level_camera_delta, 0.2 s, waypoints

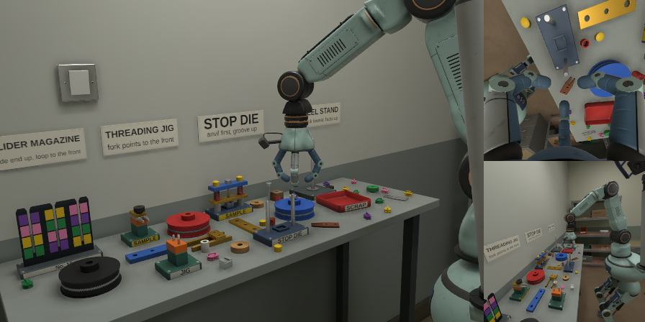R 132 278 1035, 0 100 0, 21 0 98, 45, tips 0 -31 133, 26 15 132, -26 15 133. Base. Camera 414, -1 20 98, 100 4 0

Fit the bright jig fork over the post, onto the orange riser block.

R544500530500514499501t500500500i500500500m499500500 B500500500
